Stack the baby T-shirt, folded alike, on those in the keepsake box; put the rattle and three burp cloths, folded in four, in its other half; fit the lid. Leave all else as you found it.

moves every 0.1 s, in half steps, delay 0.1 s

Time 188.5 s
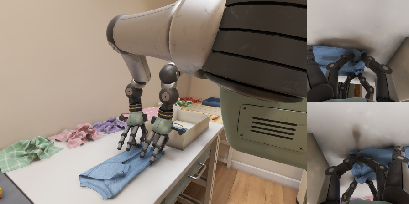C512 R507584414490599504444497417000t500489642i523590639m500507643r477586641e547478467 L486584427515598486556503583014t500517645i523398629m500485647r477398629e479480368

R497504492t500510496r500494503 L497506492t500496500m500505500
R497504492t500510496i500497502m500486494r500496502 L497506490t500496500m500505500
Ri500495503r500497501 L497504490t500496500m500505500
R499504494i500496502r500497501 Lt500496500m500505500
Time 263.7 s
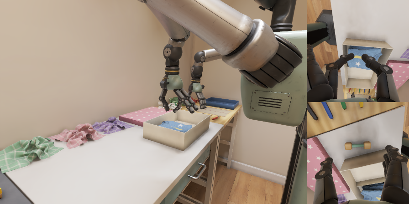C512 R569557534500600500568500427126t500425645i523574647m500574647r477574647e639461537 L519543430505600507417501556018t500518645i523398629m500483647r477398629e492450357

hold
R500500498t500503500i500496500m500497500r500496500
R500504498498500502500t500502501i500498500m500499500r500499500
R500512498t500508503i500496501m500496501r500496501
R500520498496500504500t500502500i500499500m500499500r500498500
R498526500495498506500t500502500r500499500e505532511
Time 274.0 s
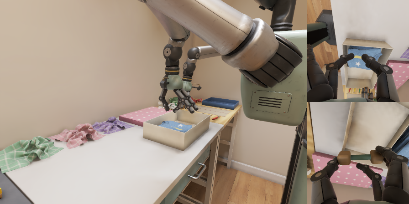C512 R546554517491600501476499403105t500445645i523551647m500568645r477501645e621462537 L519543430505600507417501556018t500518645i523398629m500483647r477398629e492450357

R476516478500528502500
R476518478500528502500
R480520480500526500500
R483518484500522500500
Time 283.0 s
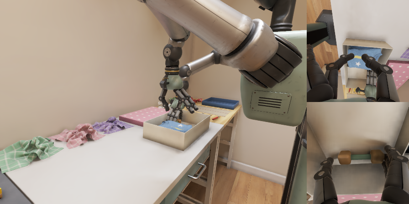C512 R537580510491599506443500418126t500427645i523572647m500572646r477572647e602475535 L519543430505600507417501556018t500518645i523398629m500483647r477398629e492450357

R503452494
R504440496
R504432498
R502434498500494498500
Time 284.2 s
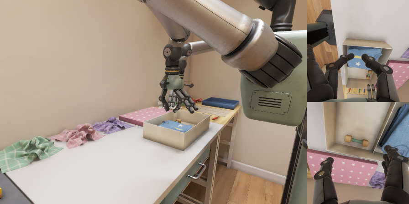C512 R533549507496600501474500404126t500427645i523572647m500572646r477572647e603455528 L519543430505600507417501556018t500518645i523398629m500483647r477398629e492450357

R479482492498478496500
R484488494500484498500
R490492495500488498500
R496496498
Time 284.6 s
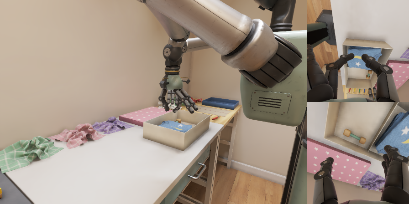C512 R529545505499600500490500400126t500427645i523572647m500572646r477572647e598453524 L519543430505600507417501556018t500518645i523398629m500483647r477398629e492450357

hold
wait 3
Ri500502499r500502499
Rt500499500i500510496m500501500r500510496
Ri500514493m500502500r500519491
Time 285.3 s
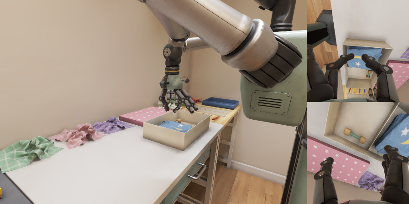C512 R528545505500600500493500400126t500427645i523572647m500572646r477572646e597452524 L519543430505600507417501556018t500518645i523398629m500483647r477398629e492450357

Rt500498500i500520489r500522489
Ri500520488r500520487
Ri500516489r500513490
Ri500509493r500505495
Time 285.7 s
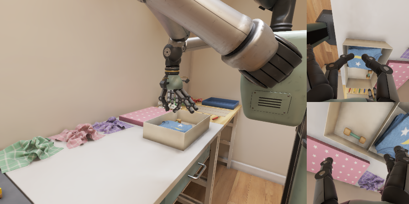C512 R528545505500600500493500400126t500424645i523593636m500574646r477597634e597452524 L519543430505600507417501556018t500518645i523398629m500483647r477398629e492450357

Rr500503498
hold
Rr500504496 B500503500
B501511500
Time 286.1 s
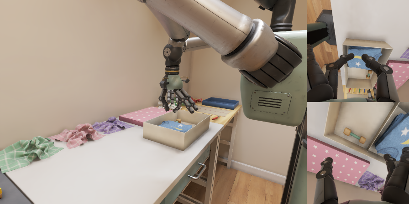C512 R528545505500600500493500400126t500424645i523602630m500574646r477600632e597452524 L519543430505600507417501556018t500518645i523398629m500483647r477398629e492450357

B503522499
B505534499
B506544500
B506553500
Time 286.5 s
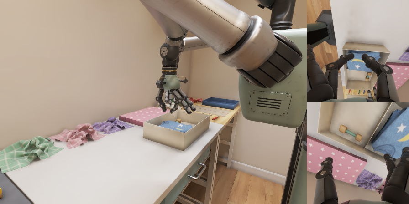C512 R523545499500600499493499400126t500424645i523602630m500574646r477602629e591452517 L514542424505600506417501556018t500518645i523398629m500483647r477398629e486450351

B507558499
B508561499
B508563499
B507563499
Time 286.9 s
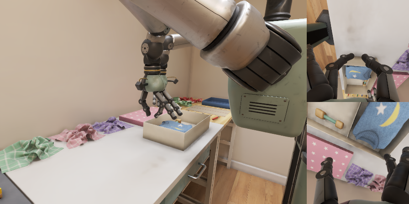C512 R506545479500600500493500400126t500424645i523602629m500574646r477602629e575452498 L497543404505600507417501556018t500518645i523398629m500483647r477398629e469450332

B507560499
B507554499
B506547499
B505538499
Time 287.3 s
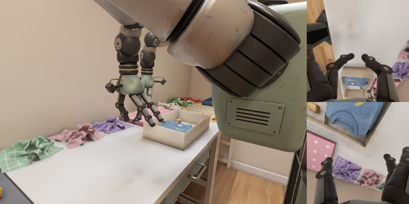C512 R488545459500600500492500400126t500424645i523602629m500574646r477602629e558452478 L479543384506600507418501557018t500518645i523398629m500483647r477398629e451450312

B503527499
B502515500
hold
hold
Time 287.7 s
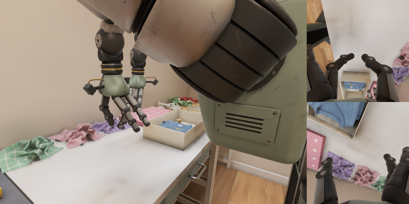C512 R480545450500600500492500400126t500424645i523602629m500574646r477602629e550452469 L470543375506600507418501557018t500518645i523398629m500483647r477398629e443450303

hold
hold
hold
hold
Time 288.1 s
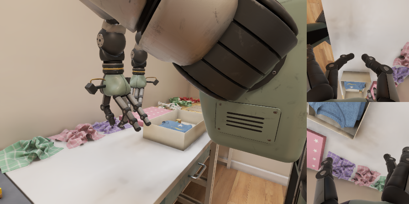C512 R481545451500600500492500400126t500424645i523602629m500574646r477602629e550452469 L471543375505600507418501557018t500518645i523398629m500483647r477398629e443450303

hold
hold
R500498498500496500500t500501500m500498500 L498498504500502500500t500501500m500499500
R496498496500490500500t500504500m500495501 L489498507500504500500t500504500m500496500
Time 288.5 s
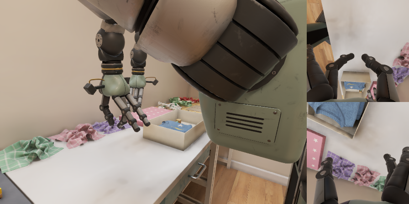C512 R480545450500600500492500400126t500424645i523602629m500574646r477602629e549452469 L471543375506600507418501557018t500518645i523398629m500483647r477398629e443450303

R493500493500484500500t500508500m500492500 L481500512498506502500m500496500
R491500493500480500500t500510500m500490500 L474500518498508502500
R489500493498476500500t500510499m500490499 L470500523498510502500
R487500493498472500500t500508499m500490499 L465502525498512502500
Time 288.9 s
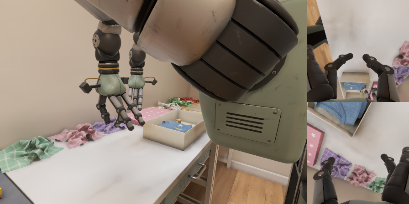C512 R478545449500600500503500400115t500432646i523602629m500565647r477602629e548452468 L466543378505600505420501561024t500522645i523398629m500480647r477398629e443450306

R485500492500470500500t500507499m500490500 L463504525498512502500
R482502494500470500500t500506499m500489500 L463504525500512502500
R480502494500468500500t500507500m500489501 L463504527500512502500
R482502494500470498500t500508500m500489500 L465504527498512502500e505498533
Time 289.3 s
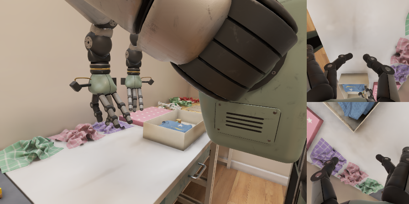C512 R475546448500600499526499403093t500441645i523602629m500552646r477602629e544452465 L458544384505600503426501568026t500522645i523398629m500479647r477398629e443451311

R482504496498470498500t500508500m500489500 L465504525498512502500e507496535
R480504498498470500500t500509500m500488500 L465506525498512502500
R480504498500470500500t500509500m500488500 L465508525498512502500
R480504500500470500500t500509500m500488500 L465508525498512502500
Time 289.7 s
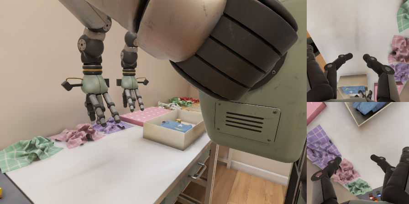C512 R469547448502600498550498414068t500451645i523602629m500537647r477602629e538451461 L449546390504600500434503575026t500522645i523398629m500479647r477398629e444451320

R480504500500470500500t500509500m500488500e478498480 L467508525500512502500
R480504500500470500500t500509500m500493500e478498478 L467508525500512502500
R480504500500470500500t500510500m500495500e476502480 L467508525498512502500
R478506502498470500500t500511500m500496500e476504480 L468508523498512502500
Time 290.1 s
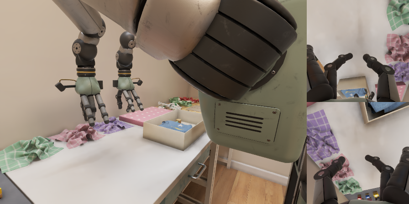C512 R464548448502600498569497428046t500461645i523602629m500525647r477602629e534451457 L440548396503600499442503581026t500522645i523398629m500479647r477398629e446452327

R478508504498470500500t500512500e474508479 L469510525500512502500
R478506502500468500500t500512500e473516485 L469512525500512502500
R478508504500470500500t500502499m500495499r500499501e473522489 L470510523500510502500
R475512506500470500500t500504498i500496503m500490497r500497503e473522485 L468512523500510502500
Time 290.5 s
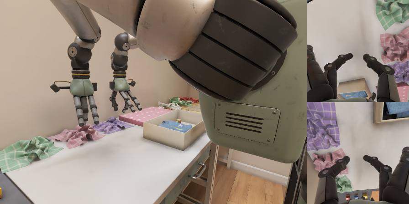C512 R460550449503600498583496444032t500472645i523602629m500521647r477602629e530452454 L434550401503600497448504586026t500522645i523398629m500479647r477398629e447453333

R475514506500470500500t500503500i500501500m500501500r500501500e471524483 L470516523500508502500
R475516508502470500500t500502500i500501499m500501500r500501500e469528483 L470518523500508500500
R473518509502470500500t500505499i500499501m500496498r500498502e470528481 L470518523502508500500
R473520509500470500500t500501501i500501499m500503501r500500499e468532479 L472520523502508500500
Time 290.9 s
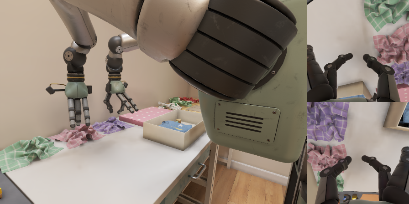C512 R453554451503600499594496467025t500475644i523602630m500518646r477602630e523458450 L426554407502600496455504589026t500522645i523398629m500479647r477398629e449458342

R471522511500470500500t500501500m500500501r500501499e468536479 L472522521500510502500
R473524511500470500500t500500501m500505502e466536477 L474522522500510502500e508542541
R475522512500472502500r500504497e470536479 L476520520502508500500
R477518510500476502500r500503497e472536479 L481520514502506500500
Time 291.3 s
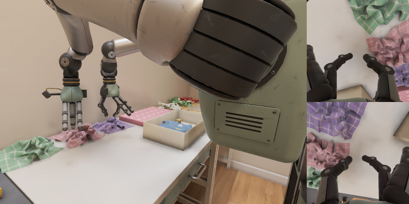C512 R447559453504600499599496487024t500477645i523602629m500518646r477600631e518463447 L420559412501600496461504592026t500522645i523398629m500479647r477398629e451463349

R483512506502482500500r500501499e478530480 L485514511
R492506503502490500500e484518482 L493506507500502502500
R498504502 L498502502
hold
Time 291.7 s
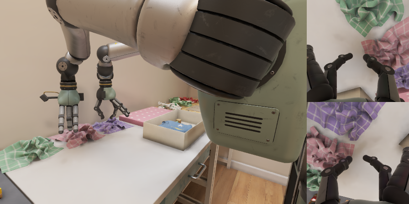C512 R443562455504600500600496501026t500477645i523602629m500520647r477603629e514468443 L416562415501600497464504593026t500522645i523398629m500479647r477398629e452467353

hold
hold
R504498498500498500500
hold
L504498496
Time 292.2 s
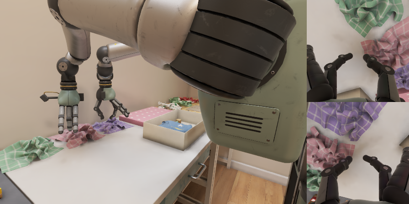C512 R443563455504600500600496502026t500477645i523602629m500520647r477602629e514469443 L416563415501600497464504593026t500522645i523398629m500479647r477398629e452468353

R502498498
L502498496
hold
hold
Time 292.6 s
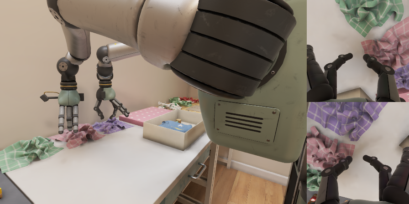C512 R443562455504600500600496502026t500477645i523602629m500520647r477602629e514469443 L416562415501600497464504593026t500522645i523398629m500479647r477398629e452467353

hold
Le497524508
Le493534507
L502500498e495536508
Le497536510
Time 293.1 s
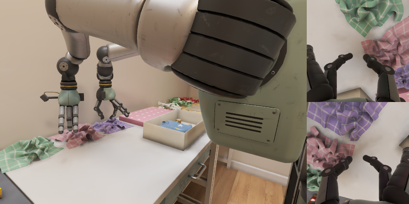C512 R443562455504600500600496502026t500477645i523602629m500520647r477602629e514469443 L416562415501600497464503593026t500522645i523398629m500479647r477398629e450472353

Le497538510
Le499534510
R502500498t500499500m500502500 Lt500502500m500498500
R496502498 L500504502500502498500
